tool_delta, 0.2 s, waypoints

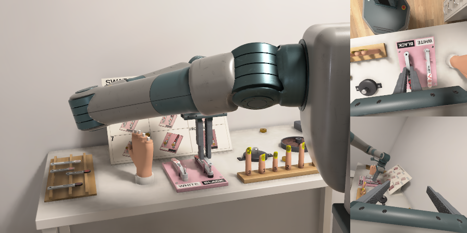R 517 156 1238, -90 7 44, 38 -40 84, 128. L 71 435 1170, 0 100 -1, -97 0 -23, 11. Camera 498, -1 26 97, 100 4 0

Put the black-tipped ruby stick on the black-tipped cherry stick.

R500500500500500500500 L500500512500500500489
